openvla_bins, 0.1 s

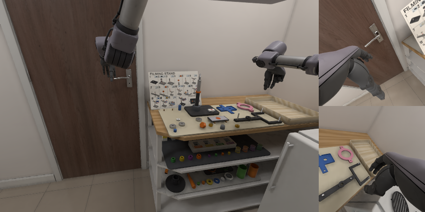R 621 -111 850, 0 92 38, 80 -23 55, 45, tips 15 17 124, 23 76 126, 5 77 125, -11 40 66, -27 38 59. L -298 -180 941, -1 92 38, 19 38 -91, 96, tips 15 12 123, 26 -105 124, 5 -106 125, -16 -106 122, -40 -102 103. Base. Camera 471, 1 -92 -38

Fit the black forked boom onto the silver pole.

129 140 138 128 108 119 119 128 128 128 128 128 128 128 128 128 128 128 128 128 128 128 128 128 128 128 128 128 255 128 128 128 128 128 128 128 128 128 128 128 128 128 128 128 128 128 128
